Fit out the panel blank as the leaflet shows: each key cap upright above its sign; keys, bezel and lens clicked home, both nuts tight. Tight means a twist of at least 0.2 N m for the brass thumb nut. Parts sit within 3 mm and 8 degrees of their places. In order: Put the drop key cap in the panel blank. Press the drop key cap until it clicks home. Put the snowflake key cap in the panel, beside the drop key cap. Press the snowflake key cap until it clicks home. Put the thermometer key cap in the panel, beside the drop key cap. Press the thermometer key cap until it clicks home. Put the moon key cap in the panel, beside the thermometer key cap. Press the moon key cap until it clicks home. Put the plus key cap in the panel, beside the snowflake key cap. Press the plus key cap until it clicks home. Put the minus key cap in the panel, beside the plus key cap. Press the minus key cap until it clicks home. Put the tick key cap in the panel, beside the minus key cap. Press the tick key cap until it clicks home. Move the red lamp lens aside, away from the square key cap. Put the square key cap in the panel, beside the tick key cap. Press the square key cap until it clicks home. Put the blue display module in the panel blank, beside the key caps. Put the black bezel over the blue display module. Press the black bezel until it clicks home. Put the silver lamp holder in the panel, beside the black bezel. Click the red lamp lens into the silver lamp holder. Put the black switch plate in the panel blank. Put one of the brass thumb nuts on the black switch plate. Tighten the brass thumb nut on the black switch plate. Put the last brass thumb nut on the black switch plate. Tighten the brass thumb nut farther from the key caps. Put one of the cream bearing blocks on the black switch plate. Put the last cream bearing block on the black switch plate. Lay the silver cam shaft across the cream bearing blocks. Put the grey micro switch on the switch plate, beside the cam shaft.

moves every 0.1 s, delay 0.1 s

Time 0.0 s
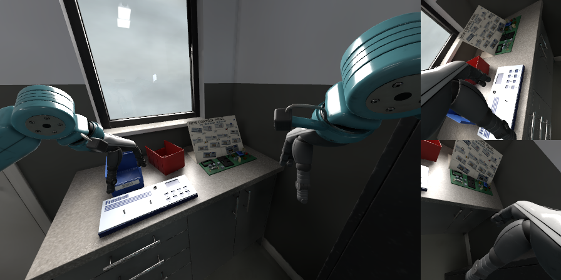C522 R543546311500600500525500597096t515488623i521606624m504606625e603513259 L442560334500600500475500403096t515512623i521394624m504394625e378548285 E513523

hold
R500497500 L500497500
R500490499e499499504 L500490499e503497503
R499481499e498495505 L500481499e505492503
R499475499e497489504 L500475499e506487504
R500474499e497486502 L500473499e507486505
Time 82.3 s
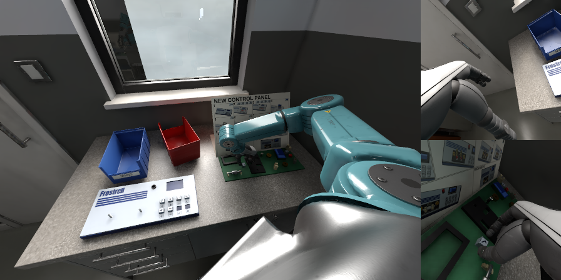C541 R541632358500600500598500521013t515527624i515566626m507544574e576551333 L377553260500600500558500419096t515512623i521394624m504394625e373547184 E463541

hold
R500500500
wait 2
Rt500504500i500494500
R500500500500499500500
Rt500504500i500494500
R500500500500501500500t500504500i501494500
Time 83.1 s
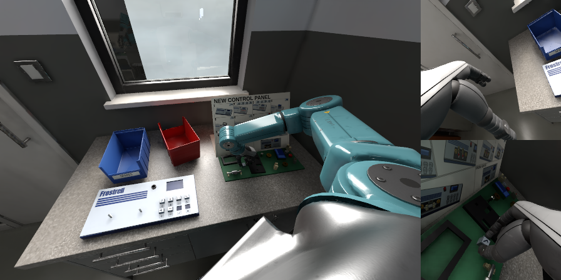C541 R541633358500600500598500522006t515531624i515561626m507544574e576551333 L377553260500600500558500419096t515512623i521394624m504394625e373547184 E463541

R500500500500501500500i501494500
R500500500500499500500t500499500i501497499
R500500500500499500500t501504499i501494498m500500499
R500499500500501500500t501510497i501490496m500500497
R500493500t502514496i502488496e499494501
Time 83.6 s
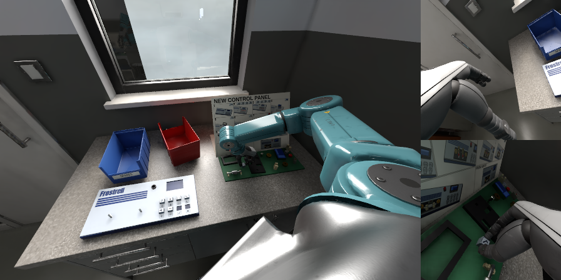C541 R541633358500600500598500521004t515531624i516557625m507544573e576551333 L377553260500600500558500419096t515512623i521394624m504394625e373547184 E463541

R499486500500499500500t501513496m500500497
R497478498500490500500t501513496i502488496m500500497
R493474494500480500500m500500497
R485476489499469502500m500500497
R478481484497461504500m500500497
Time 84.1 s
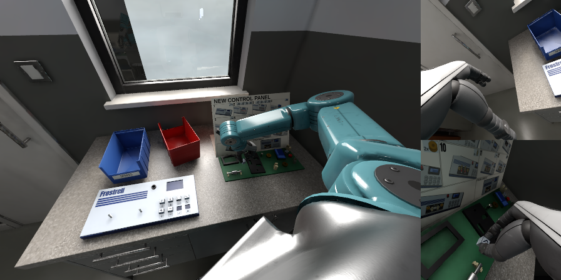C541 R537622356499600499589502546003t515533624i516557626m507544569e581547331 L377553260500600500558500419096t515512623i521394624m504394625e373548184 E463541

R475487481496457505500
R475492481495455505500m500500497
R475495482493455504500
R475497483493455503500m500500497e514495492
R475499484493454502500e510495494
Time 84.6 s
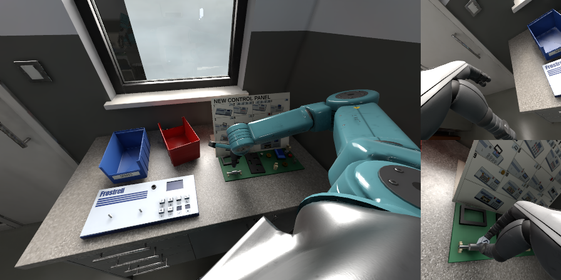C541 R524618346497599486526514595003t515533624i516557626m507544565e589544326 L377553260500600500558500419096t515512623i521394624m504394625e373547184 E463541

R476500484493454501500e506495496
R476500484494454500500m500501499
R477500484495454500500
R477501483497454499500
R477501483498455499500
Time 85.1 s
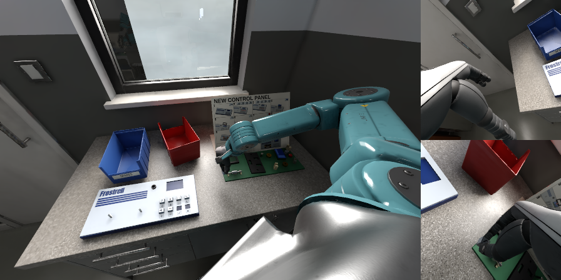C541 R513617338511597480454523586003t515533624i516557626m507545563e590543326 L377553260500600500558500419096t515512623i521394624m504394625e373547184 E463541

R477500483498455499500
R477500484499454500500
R478500483500454501500e483495510
R479500483500454502500e478492511
R479500482500454503500e477494511
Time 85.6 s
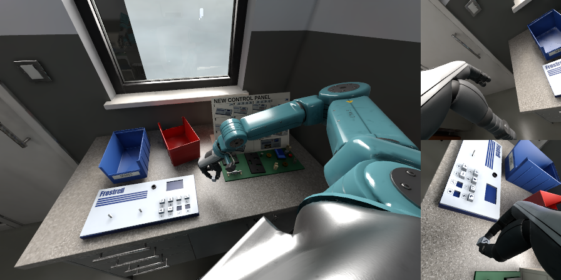C541 R500617329524597497404524514003t515533624i516557626m507545563e580541332 L377553260500600500558500419096t515512623i521394624m504394625e373547184 E463541

R479500482499454504500
R479500482499454504500
R479500482498454505500
R478500482496454505500
R477501482495454505500
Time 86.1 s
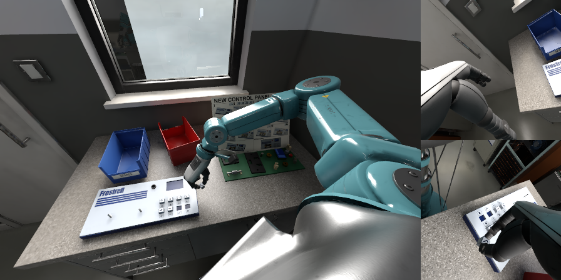C541 R489617321514599509419517443003t515533624i516557626m507545563e569540336 L377552259500600500558500419096t515512623i521394624m504394625e373547184 E463541

R476502481494454505500
R475504481493455504500e449513504
R474507480493457503500e443513500
R474510481494460502500
R479515485496467501500
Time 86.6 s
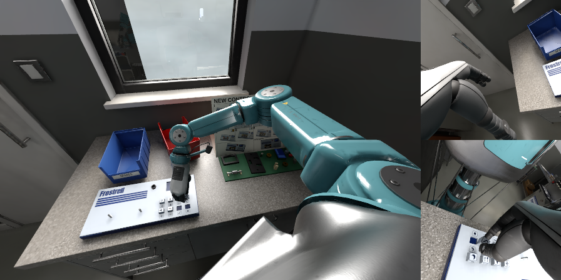C541 R474620310500600502493502400003t515533624i516557626m507545563e538549339 L377552260500600500558500419096t515512623i521394624m504394625e373547184 E463541

R486517490498475500500
R494512495499486500500
R499505499500495500500
hold
R500500500
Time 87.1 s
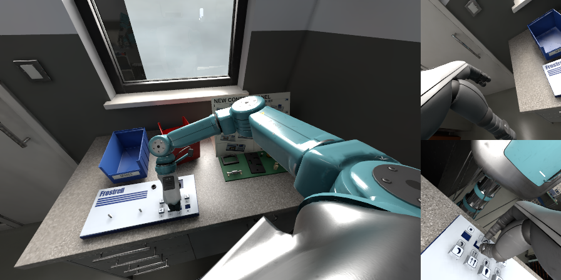C541 R470625307500600500517500401003t515533624i516557626m507545563e528554337 L377552260500600500558500419096t515512623i521394624m504394625e373547184 E463541

hold
hold
Rt502513496
R500502500499500500500
R500504500498499499500
R500506499498499499500
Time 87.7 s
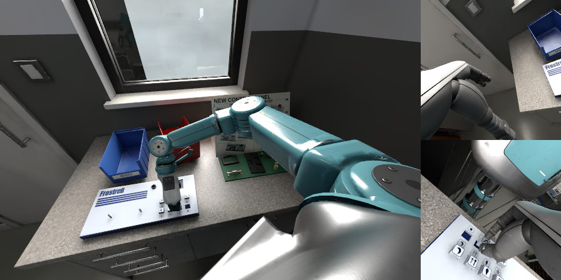C541 R470626307501600498517498402003t515533624i516558626m507545563e527554336 L377552260500600500558500419096t515512623i521394624m504394625e373547184 E463541

R500506500499500499500
R500506500
R500505500
hold
hold
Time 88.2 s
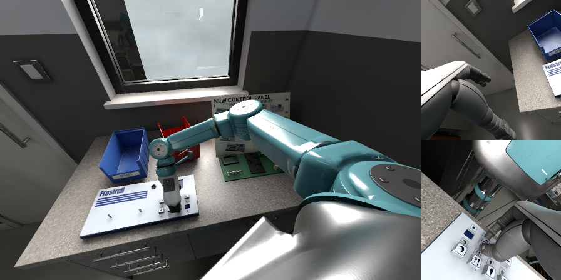C541 R470628307502600497517497402003t516533624i516558626m507545563e527556336 L377552260500600500558500419096t515512623i521394624m504394625e373547184 E463541

hold
Rt501506498i501494498
R500501500t500501500i500499500
R500500500t500499500i500501500
Rt500498500i500502500
R500499500t500498500i500502500
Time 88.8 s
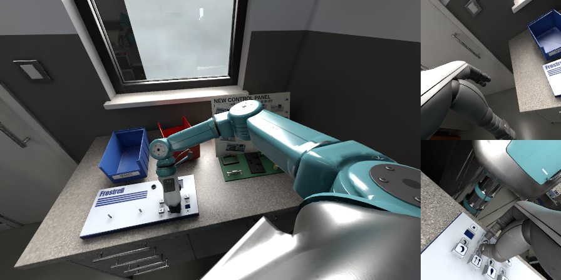C541 R470628307502600498517497402006t515531624i516559626m507545563e527556336 L377552260500600500558500419096t515512623i521394624m504394625e373547184 E463541

R500498500t500497500i499503500
R500495500t500496500i499506500m500498503
R500492499t500497500m500498505e500492501
R501491495t500499500m500499508
R502493490501500501500
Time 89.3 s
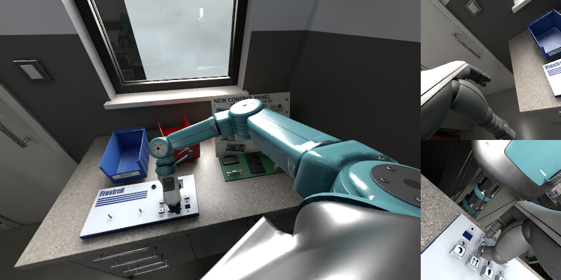C541 R470626306501600498517497402012t515527624i515565626m507543567e527554336 L377553260500600500558500419096t515512623i521394624m504394625e373547184 E463541

R502498488502500501500m499500504
R501501489502500501500m499500502
R500504493m500500502
R501506497m500500502
R500507500m500500502
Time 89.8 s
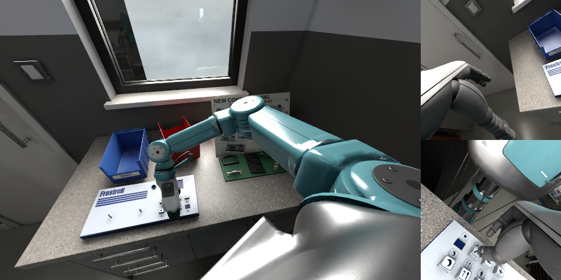C541 R471626302500600500517500402012t515527624i515566626m506543572e527554337 L377553260500600500558500419096t515512623i521394624m504394625e373547184 E463541

R500507500
Rm500501501
Rt499500501
R501506500
hold
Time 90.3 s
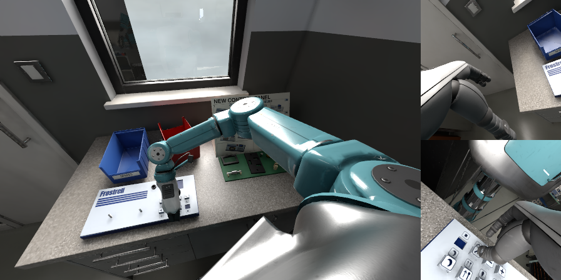C541 R470627302500600501517501401012t516528624i515566626m506544574e527554336 L377553260500600500558500419096t515512623i521394624m504394625e373548184 E463541

hold
R501500500
R501494500
R500485500t499500500
R500479500
R500481500t500500499e500489502
R500487500e501489502
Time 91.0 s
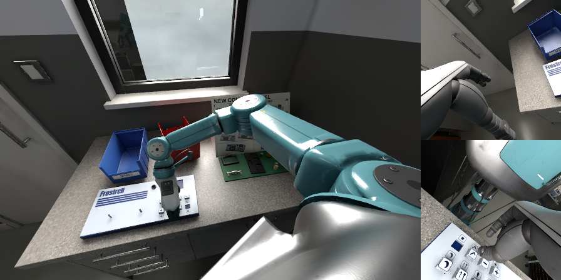C541 R471621302500600500517500401012t515528625i515566626m506544574e528552337 L377553260500600500558500419096t515512623i521394624m504394625e373547184 E463541

R500494500e500495501
R500498500
hold
hold
hold
B500501504
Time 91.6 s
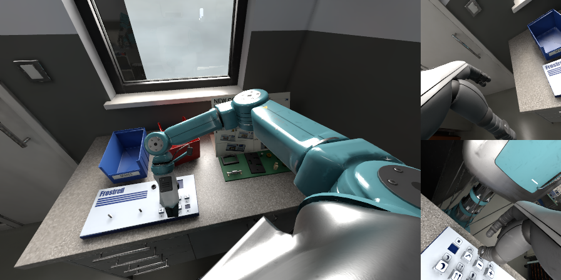C541 R471618302500600500517500401012t515528624i515566626m506544574e529549337 L377552260500600500558500419096t515512623i521394624m504394625e373547184 E463541

B502503517
B504507534
B506510548
B507511558
B508512563
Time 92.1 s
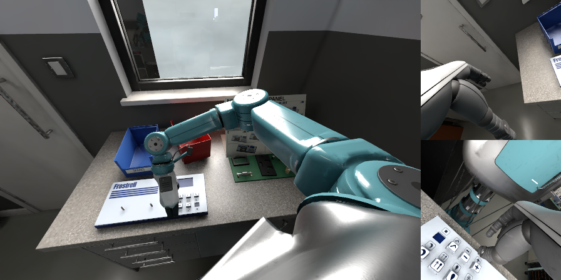C541 R471618302500600500517500402012t515528624i515566626m506544574e525549338 L377552260500600500558500419096t515512623i521394624m504394625e373547180 E463541

B507511561
B506510553
B505508541
B503505525
hold
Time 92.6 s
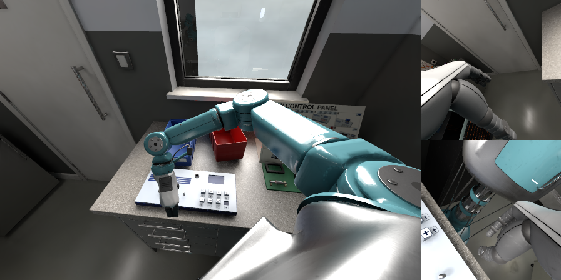C541 R471618302500600500517500402012t515528624i515566626m506544574e528549338 L377553260500600500558500419096t515512623i521394624m504394625e374547183 E463541

hold
hold
hold
hold
R500496500
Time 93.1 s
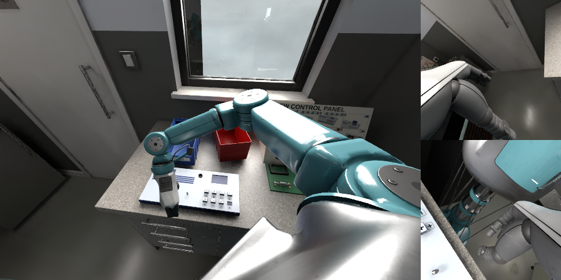C541 R471618302500600500517500402012t515528624i515566626m506544574e529549337 L377553260500600500558500419096t515512623i521394624m504394625e373547184 E463541

R501491500
R500486500
R500485500
R500487500
R500491500
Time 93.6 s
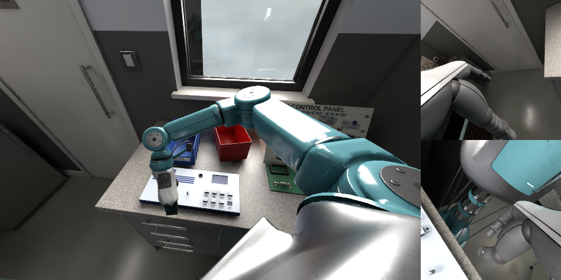C541 R471612302500600500517500401012t515528624i515566626m506544574e530546338 L377552260500600500558500419096t515512623i521394624m504394625e373547184 E463541

hold
R500499500
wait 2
Rt500499501i500502500m500500501
Rt500491502i500512501m499501510
Rt500477503i504525502m498513534
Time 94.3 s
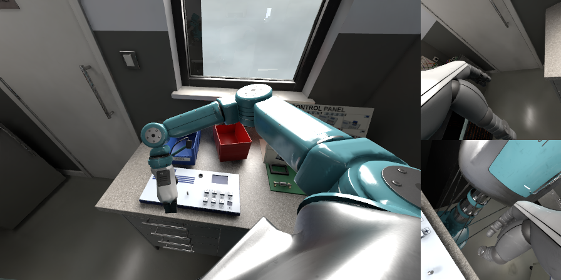C541 R471610302500600500517500401015t514526625i515569626m506544576e530546338 L377552260500600500558500419096t515512623i521394624m504394625e373547184 E463541

Rt501467500i507534499m497540547
Rt501468497i505526498m500560540
Ri506517496m502545519
Rm503526502
Rm502511499
